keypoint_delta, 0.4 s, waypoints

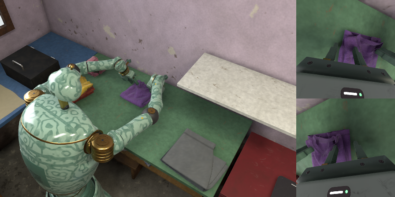R 38 1269 1278, -6 90 44, 84 29 -46, 49. L -100 1267 1374, 45 89 10, 74 -30 -60, 47. Base. Camera 1296, 0 72 69, 100 0 0

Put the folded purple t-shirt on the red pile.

R500504502 L502504501 B500500500
